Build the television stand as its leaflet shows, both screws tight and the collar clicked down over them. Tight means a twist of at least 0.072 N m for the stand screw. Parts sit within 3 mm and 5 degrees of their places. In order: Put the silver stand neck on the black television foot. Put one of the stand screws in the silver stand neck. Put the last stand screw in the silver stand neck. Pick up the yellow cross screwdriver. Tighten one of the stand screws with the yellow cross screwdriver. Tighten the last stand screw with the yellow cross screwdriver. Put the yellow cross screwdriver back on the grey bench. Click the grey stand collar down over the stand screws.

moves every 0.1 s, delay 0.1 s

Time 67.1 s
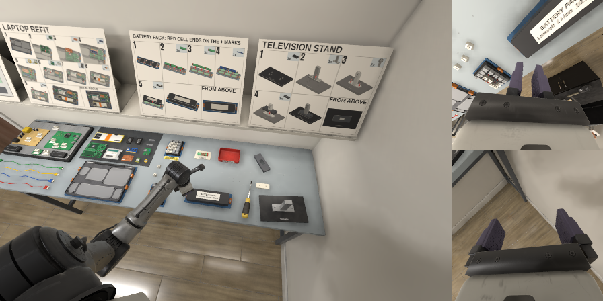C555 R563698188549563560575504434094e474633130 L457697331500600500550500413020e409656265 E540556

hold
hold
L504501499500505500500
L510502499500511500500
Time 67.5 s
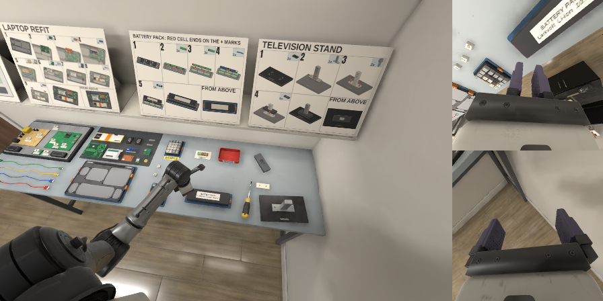C555 R563698188549563560575505434094e474633130 L456697331500600500549500413020e408656266 E540556

L521503498500521500500
L531505497500530500536
L541507496500539500500
L548509495500545500500e511495531
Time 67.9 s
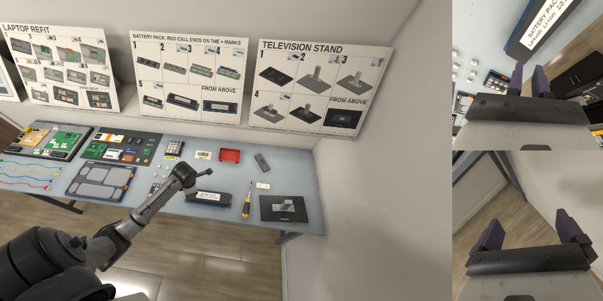C555 R563699188549563560575505434094e474633130 L466699330500600500518500402020e411656272 E540556

L552509494500547500500
L554509494500548500500
L556509493499547499500
L556509493499546499500
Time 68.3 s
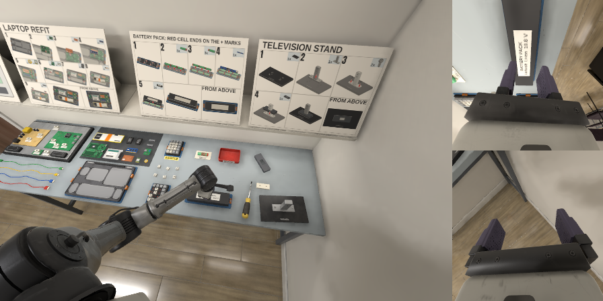C555 R563699188549563560575505434094e474633130 L487703327499600500452500412048e421654285 E540556

L556509493500546499500
L556510494500547499500
L554509494500548500500
L551508494500547500500
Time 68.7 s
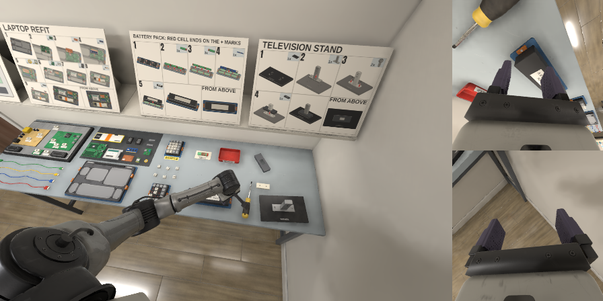C555 R563699188549563560575504434094e474633130 L510707325500600500408500460056e438652294 E540556

L544507495500543500500
L536506496500536499500e533489514
L525504497500526499500
L515502499500517500500
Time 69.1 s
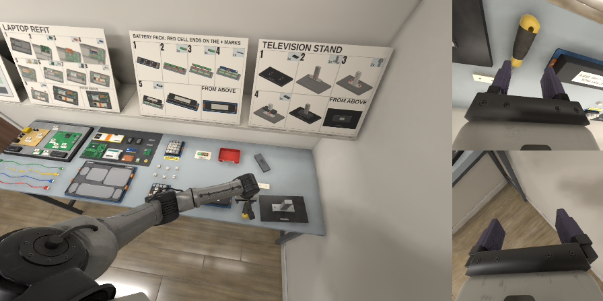C555 R563699188549563560575504434094e474633130 L527710322500600500401500516056e452647299 E540556

L507501499500508500500
hold
hold
hold
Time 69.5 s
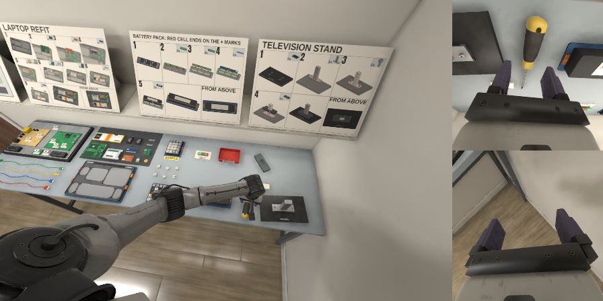C555 R563699188549563560575505434094e474633130 L530711322500600500404500527056e454647300 E540556

L499505500499500500500
L499510500
L498519500
L498525500
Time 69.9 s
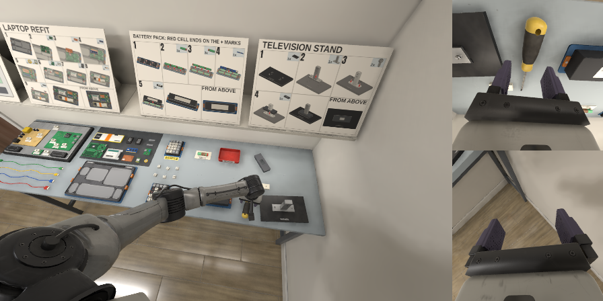C555 R563699188549563560575505434094e474633130 L530715322500600499404500527056e455647299 E540556

L498528499
L499524500
L500517500
L500510500
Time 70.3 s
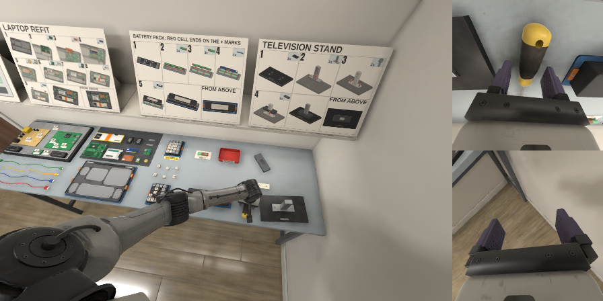C556 R563699188549563560575505434094e474633130 L529724322500600499404500527056e458648296 E540556

hold
hold
L500500501
L500500501500500500460
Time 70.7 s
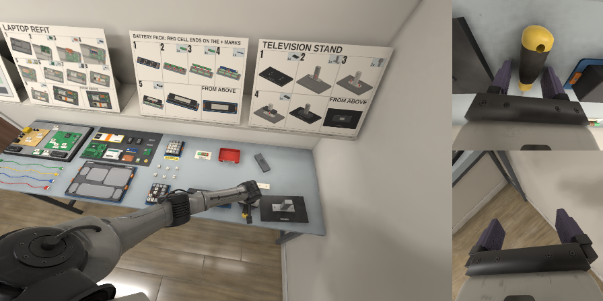C555 R563699188549563560575505434094e474633130 L529726322500600499404500527056e459648296 E540556

L501500500500500500460
L500500500500500500460
L500500500
hold
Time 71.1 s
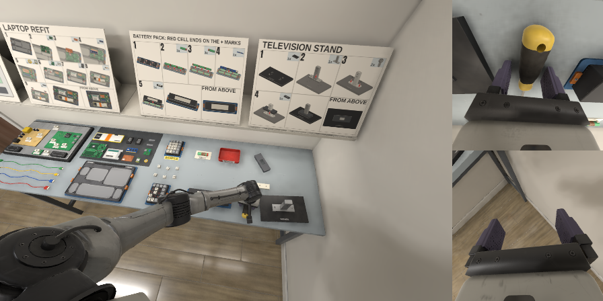C555 R563699188549563560575505434094e474633130 L529726322500600499404500527053e459648296 E540556

L500500500500500500460
L500500500500500500460
hold
L500500500
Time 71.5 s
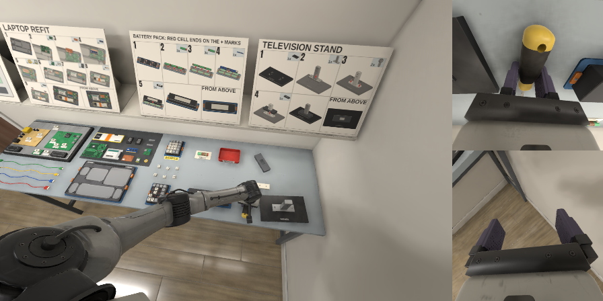C555 R563699188549563560575505434094e474633130 L529726322500600499404500527032e459648296 E540556

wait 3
R499498503497497499500 L500496500
R499495508494493497500 L500491499499499499500
R498489517489486493500 L502483496497496497500
R496485524485479491461 L503477491495493495500
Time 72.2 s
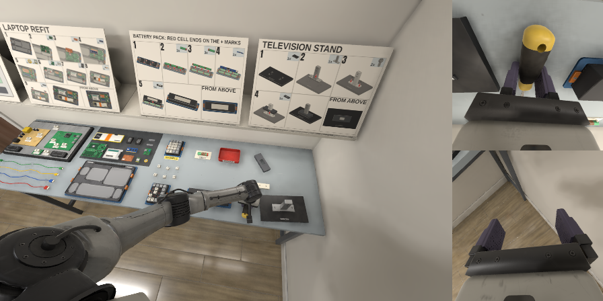C556 R563697190547565559579499439094e474634132 L529723322501600499403501526032e456648296 E540556

R495481531481473489500 L507470483490488492500
R494479536479468487500 L510465477486484490500
R494477541479465486500 L512463471482480489500e483509490
R494477542481465487500 L514464466479478488500
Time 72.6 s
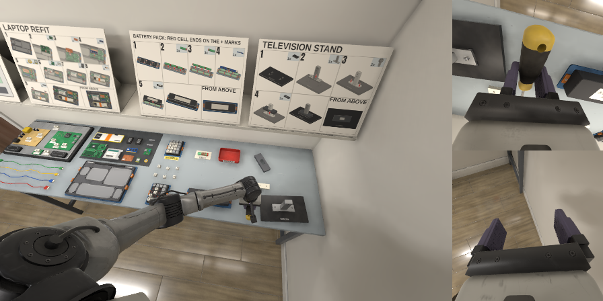C556 R561689204535575556594472479080e479639134 L532710314514598485401515506032e449651294 E540556

R494477543483464488500e545526502 L515466463476478489500
R493478544484462489500 L515467462475479490500
R494479545486461489500 L516469462474480491500
R493479547488461490500 L515472463473480492500
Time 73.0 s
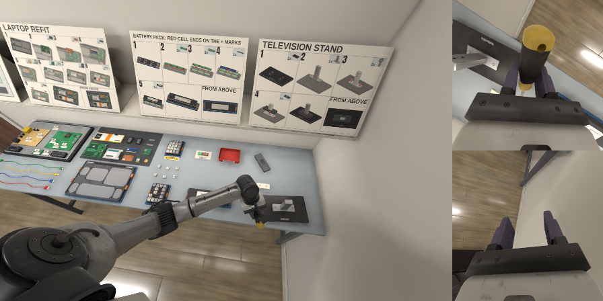C555 R558680221520584551583458536055e499650137 L538696299536585462408525469032e446656284 E540556

R493480547490460491500 L514476464471482493500
R493481547491459492500 L514479466471484494500
R493483546493459493500 L512483471474486496500
R492484546495458493500e567509547 L509488476477489497500
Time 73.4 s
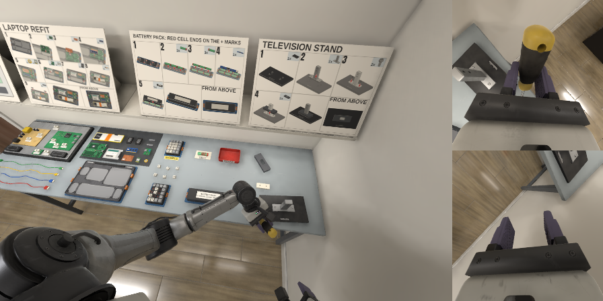C555 R556672240505589545544458579055e527659151 L543687285554562443422513439032e447660270 E540556

R492485545497457494500e562502548 L506493484483493498500
R493486544498457495500e555497549 L504496490489496499500
R493488542500457496500 L502497496495498499500
R493490540502459497500
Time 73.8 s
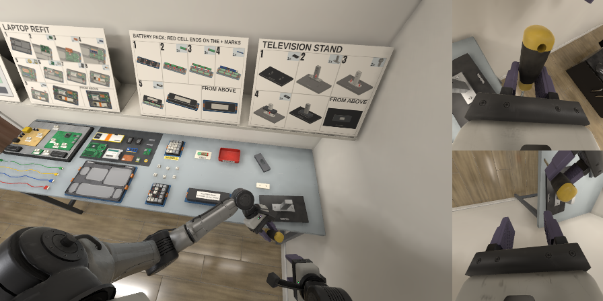C556 R553666258488592538487461591055e550659170 L546684279561548437428500431032e448660265 E540556

R494493534503462498500
R495494528504467499500
R496496519503476499500
R497498512502485500500
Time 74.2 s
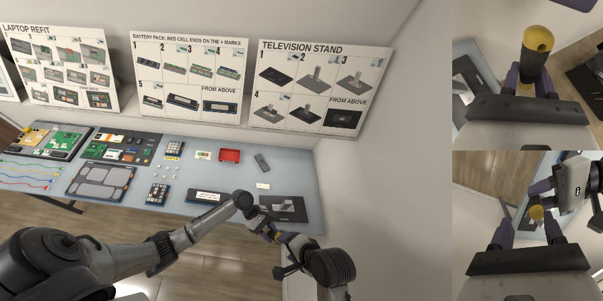C555 R551663271473591531443459571055e562655183 L546684279562547437428501430032e448661264 E540556

R499499506501493500500
hold
hold
hold
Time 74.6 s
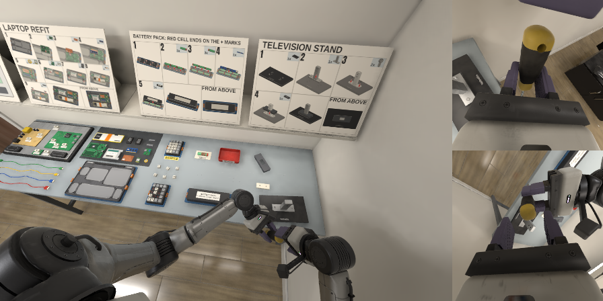C555 R551663274471591530436458565055e563654185 L546684279562547437428501431032e448661264 E540556

R498505501
R497510503501501500490
R494518505
R492523507 L500500500
R492525508
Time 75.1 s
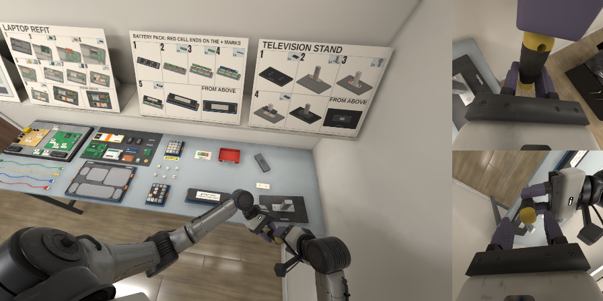C555 R549668275471591531437458565053e560655184 L546684279562547437428501431032e448661264 E540556

R493522507
R495515505
R497509503
R499504502
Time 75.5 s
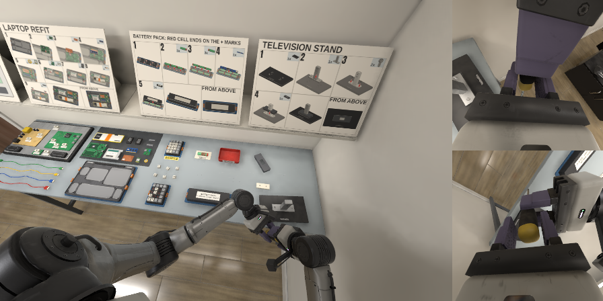C555 R547676277471591531437458565045e558656185 L546684279562547437428501431032e448661264 E540556

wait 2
R500500500500500500460
R500500500500500500460
R500500500500500500460
hold
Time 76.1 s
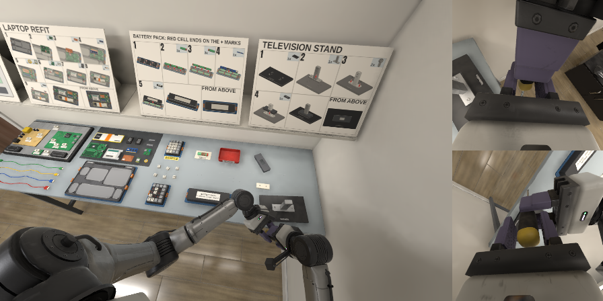C555 R546677278471591531437458565045e558656185 L546684279562547437428501431032e448661264 E540556

hold
R500500500500500500465
R501500499
hold
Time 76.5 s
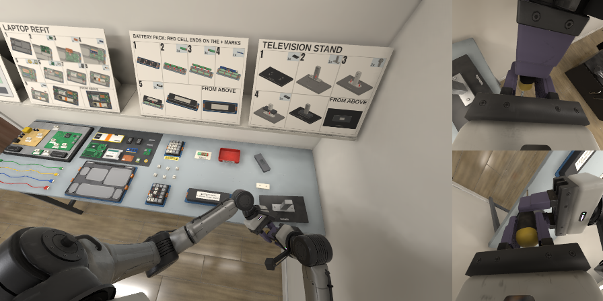C555 R546676278471590531437457565029e558656185 L546684278561547437428501431032e448661264 E540556

hold
hold
L499500501500499500518
hold
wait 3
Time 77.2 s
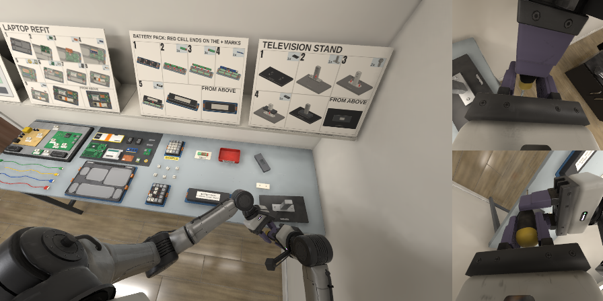C556 R546677278471591531437458565029e558656185 L546684279562547437429501430046e448661264 E540556

hold
L498498502
L494495507
L487490514
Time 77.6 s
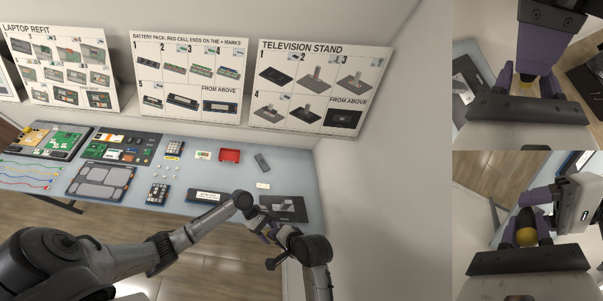C555 R546677278471591531437458565029e558656185 L545683279562547437429501430050e447661265 E540556

L479485521
L477484522
L482487517
L490492510
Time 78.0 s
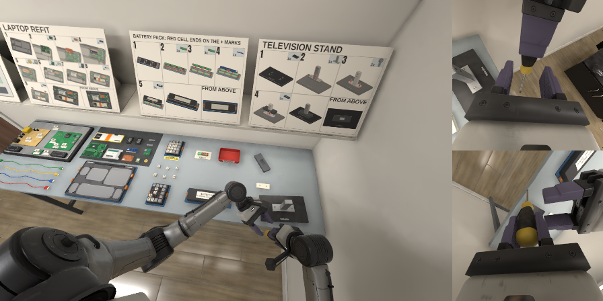C555 R546677278471591531437458565029e558656185 L537678287562547437429501430050e442660269 E540556

hold
hold
hold
hold
hold
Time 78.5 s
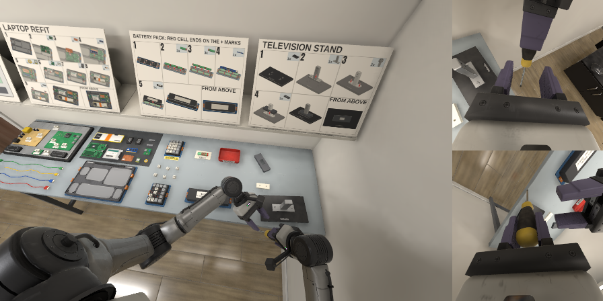C555 R546677278471591531437458565029e558656185 L536676289562547437429501430050e441660270 E540556

L495501501501500502500
L489502503503500504500
R499499502501496498500 L478505506507500507500
R498498505502490496500 L469508508510500510500
R498497509504480492500 L459510511513500513500
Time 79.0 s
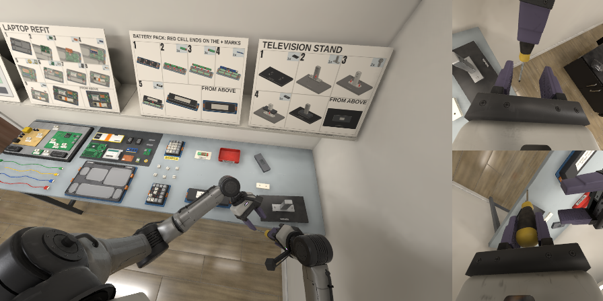C555 R546676278472591531434458562029e559655186 L530678290558555441429500430050e434660272 E540556

R498496513506471489500 L453511512514500515500
R498495517507462486500 L455510512513500514500
R498494519508457484500 L462509510511500512500
R500494521508455484500 L474506507509500509500
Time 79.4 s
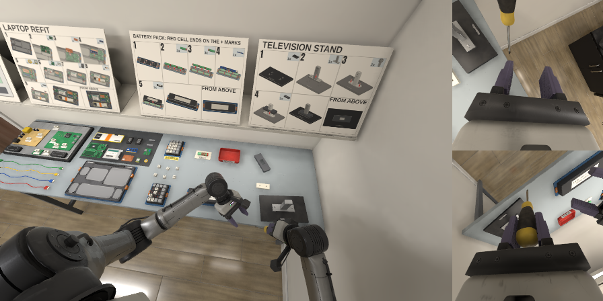C555 R545675284475593526408469523029e568650195 L512682295546576453429500430050e420657275 E540556

R502494521507455485500 L484504504506501506500
R503495521506454486500 L492502502
R504495521506454486500
R505496521506453487500
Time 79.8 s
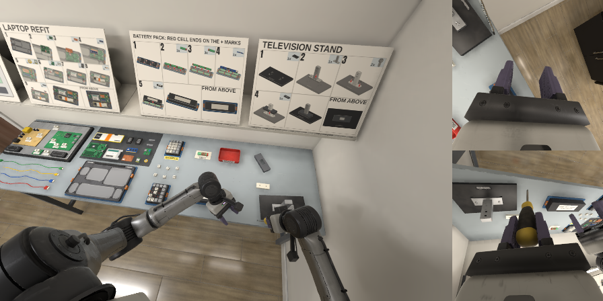C556 R546673293480596520409490459029e577640207 L506683297540582459428500430050e417656276 E540556

R507496520505453488500
R508496520504453489500
R509496520503453489500
R510497520503452489500
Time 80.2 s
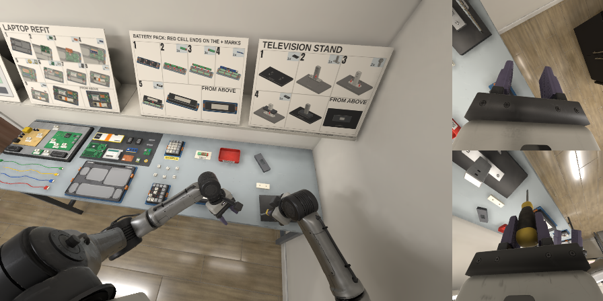C555 R548672300484598515447505415029e581632215 L506683297540582459428500430050e417656276 E540556

R511498519502452490500
R513499518501452491500
R514499517501452492500
R514500516500452493500
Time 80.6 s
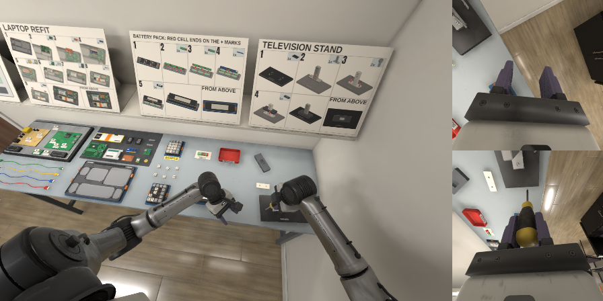C555 R554671309491599508521510403029e583620228 L506683297540582459428500430050e417656276 E540556

R515500514499452493500
R516501513499452494500
R516503511499455495500
R514505509498462496500
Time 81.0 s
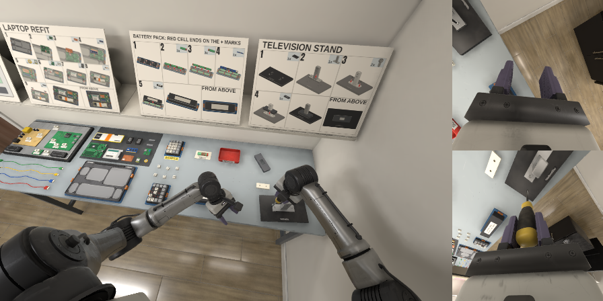C555 R560672314496600502578504438029e582613235 L506683297540582459428500430050e417656276 E540556

R511507507498471497500
R506507504499481498500
R503506502500491499500
hold
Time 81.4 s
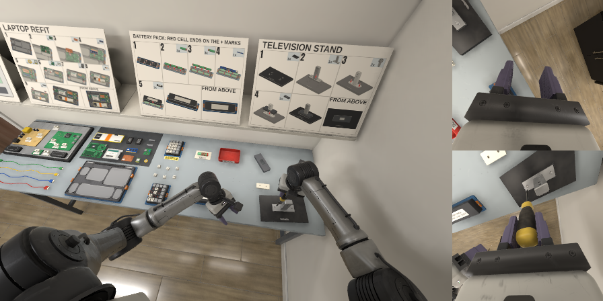C555 R564674317500600500595500470029e579611238 L505683297540582459428500430050e417656276 E540556

R501501500500499500500
hold
hold
R499504500
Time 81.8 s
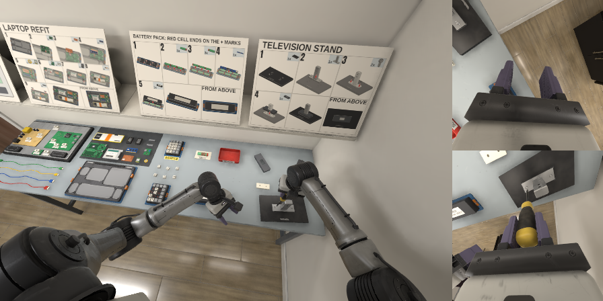C555 R564675317500600500596500472029e579611238 L506683297540582459428500430050e417656276 E540556

R498508500
R498509500
R498507501
R499504501
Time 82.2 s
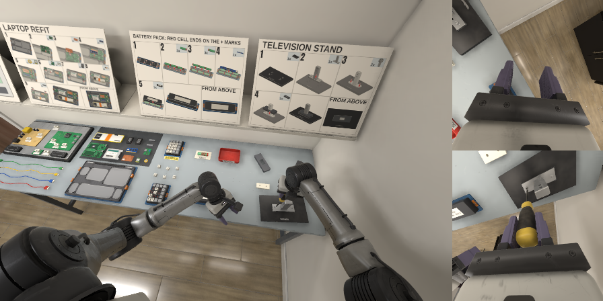C555 R564678317500600500596500472029e578613239 L505683297540582459428500430050e417656276 E540556

hold
hold
hold
hold
R501503500
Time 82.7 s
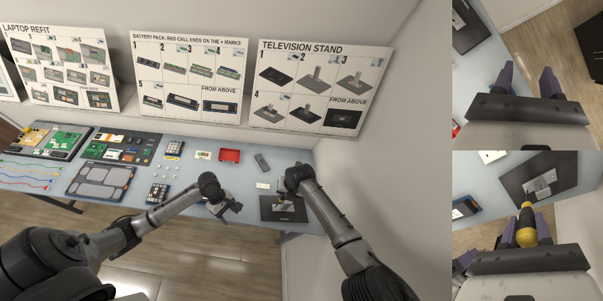C555 R564678317500600500596500472029e578613239 L506683297540582459428500430050e417656276 E540556

R501505500
R500507500
R500506500500504500500
R501504500500522500500
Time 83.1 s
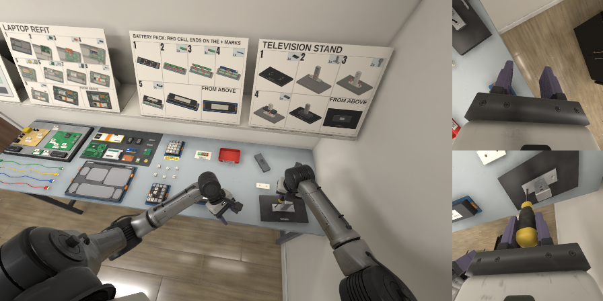C555 R564680317500600499595500470029e577613239 L506683297540582459428500430050e417656276 E540556

R500504500500542499500
R500504500500553499500
R499503498501555499500
R499503499501555499500
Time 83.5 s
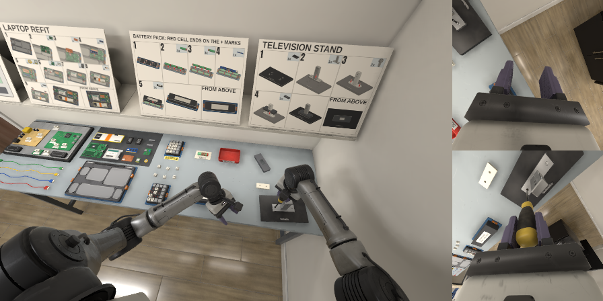C555 R564681317500600499557499418029e575616238 L506683297540582459428500430050e417656276 E540556

R499503499501556499500e497507497
R501503500500556500500
R501503501500556500500
R500502501500556499500
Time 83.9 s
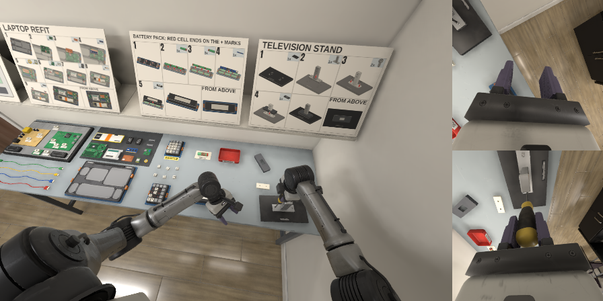C555 R564681317499600499482499402029e573619238 L506683297540582459428500430050e417657276 E540556

R500502499501556499500
R500502499501556499500
R501502499501556500500
R501502501500556500500
